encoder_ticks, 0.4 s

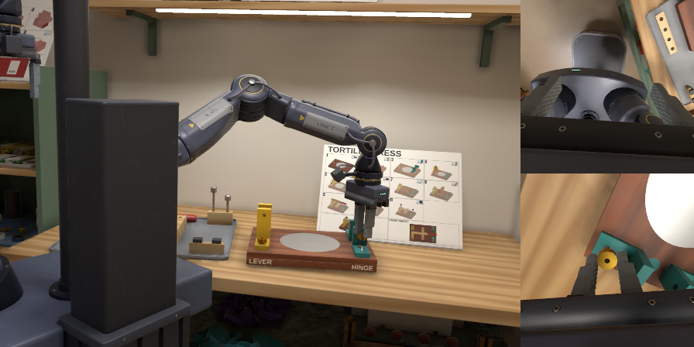R joints 103 42 -49 66 48 74 144, -251 -643 99, 0 0 -100, 91 -41 0, 24. L joints -60 23 -6 75 -9 99 55, 303 -53 404, 0 0 -100, 0 -100 0, 110. Torso joints 579. Base. Camera -739 433 436, 59 -78 -17, -79 -61 4
3218,2525,1487,2804,2595,2888,3684,24,1363,2309,1985,2903,1942,3169,2671,110,579,0,0,2048

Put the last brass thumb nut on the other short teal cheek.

3221,2537,1493,2812,2607,2870,3686,0,1363,2309,1985,2903,1942,3169,2671,110,579,0,0,2048
